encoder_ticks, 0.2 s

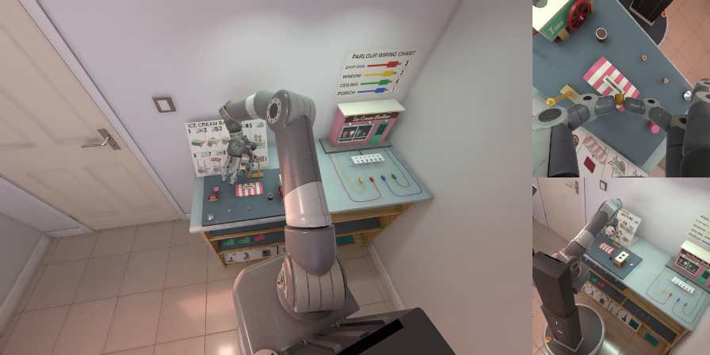R joints 18 56 30 75 -52 96 -132, 618 1 156, -40 -1 -92, -44 88 18, 9, tips 0 -19 158, 30 112 168, 0 13 160, -30 111 168. Torso joints 869. Base. Head -21 52. Camera 11 129 882, 58 -23 -78, -36 -93 0
2249,2683,2395,2899,1451,3137,543,9,0,-19,158,30,112,168,0,13,160,-30,111,168,869,0,0,2048,1805,2636

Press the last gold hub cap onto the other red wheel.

2187,2707,2333,2871,1338,3272,376,0,0,-17,157,30,117,164,0,9,159,-30,111,168,869,0,0,2048,1806,2636
